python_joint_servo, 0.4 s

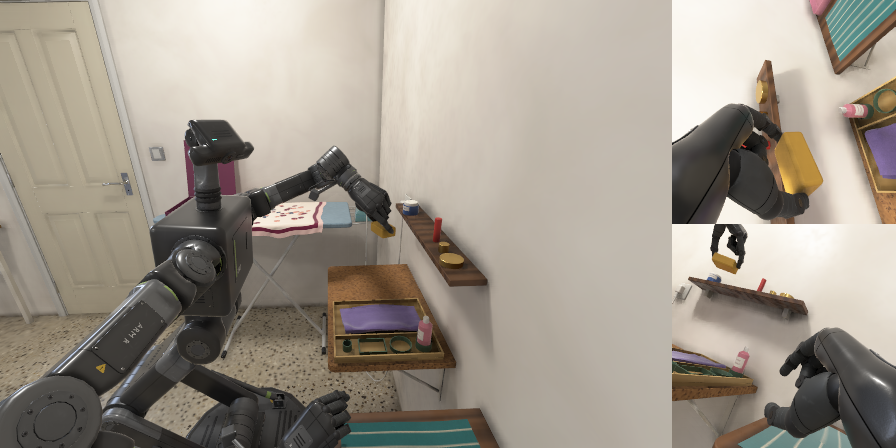R joints 48 97 -99 110 -128 -62 -157, 346 -347 79, 59 64 -49, 49 19 85, 21, tips 15 22 124, 15 72 125, 6 43 74, -10 40 66, -21 39 60. L joints 111 27 -74 109 71 -77 6, 488 4 332, 54 21 -82, -38 93 -1, 43, tips 15 -8 125, 16 -85 126, 7 -45 62, -10 -42 56, -22 -41 51. Torso joints 242. Base. Camera 339 -771 643, 2 93 -36, 100 -3 -2
right.servo_j([0.841, 1.688, -1.730, 1.915, -2.241, -1.082, -2.741])
right.gripper.move(0.021)
right.move_thumb(0.015, 0.022, 0.124)
right.move_index(0.015, 0.072, 0.125)
right.move_middle(0.006, 0.043, 0.074)
right.move_ring(-0.010, 0.040, 0.066)
right.move_little(-0.021, 0.039, 0.060)
left.servo_j([1.932, 0.468, -1.290, 1.901, 1.238, -1.349, 0.104])
left.gripper.move(0.043)
left.move_thumb(0.015, -0.008, 0.125)
left.move_index(0.016, -0.085, 0.126)
left.move_middle(0.007, -0.045, 0.062)
left.move_ring(-0.010, -0.042, 0.056)
left.move_little(-0.022, -0.041, 0.051)
torso.move(0.242)
base.move(0.000, 0.000, 0.000)

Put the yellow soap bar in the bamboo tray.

right.servo_j([0.841, 1.689, -1.730, 1.917, -2.240, -1.080, -2.743])
right.move_thumb(0.015, 0.021, 0.124)
right.move_ring(-0.010, 0.040, 0.065)
left.servo_j([1.898, 0.251, -1.447, 1.954, 0.994, -1.573, 0.614])
left.gripper.move(0.028)
left.move_thumb(0.015, -0.023, 0.123)
left.move_index(0.016, -0.070, 0.124)
left.move_middle(0.007, -0.044, 0.063)
left.move_ring(-0.010, -0.043, 0.056)
left.move_little(-0.021, -0.041, 0.051)
